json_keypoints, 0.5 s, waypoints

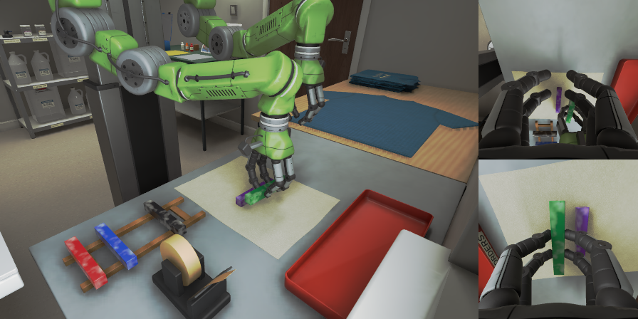R 523 -15 56, -1 -1 -100, -100 8 1, 13, tips 18 -15 145, 18 15 146, -18 15 146, -18 -15 145. L 471 171 167, 0 0 -100, 100 0 0, 23, tips 18 20 147, 18 -19 146, -18 -19 146, -18 19 146. Base. Camera 849 -459 425, -60 64 -48, 72 69 1
{"right": {"points": [523.5, -14.0, 175.8, 539.3, -16.1, 55.7, 505.9, -13.4, 55.9], "thumb": [18.4, -14.7, 145.5], "index": [18.4, 14.8, 145.8], "middle": [-18.4, 14.6, 145.6], "ring": [-18.4, -14.8, 145.4]}, "left": {"points": [471.3, 170.7, 287.3, 492.6, 170.6, 167.3, 449.4, 170.8, 167.4], "thumb": [18.4, 20.0, 146.9], "index": [18.4, -19.2, 146.2], "middle": [-18.4, -19.2, 146.2], "ring": [-18.4, 19.3, 146.4]}, "base": [0.0, 0.0, 0.000]}

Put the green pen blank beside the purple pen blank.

{"right": {"points": [529.2, 1.2, 139.8, 539.6, 1.5, 19.8, 519.6, 1.6, 19.7], "thumb": [18.4, 7.3, 134.4], "index": [18.4, -18.2, 126.8], "middle": [-18.4, -17.2, 126.8], "ring": [-18.4, 17.2, 127.5]}, "left": {"points": [471.4, 170.7, 287.2, 492.8, 170.5, 167.2, 449.2, 170.7, 167.3], "thumb": [18.4, 20.1, 146.9], "index": [18.4, -19.6, 146.3], "middle": [-18.4, -19.6, 146.3], "ring": [-18.4, 20.3, 146.3]}, "base": [-0.1, 0.0, 0.000]}
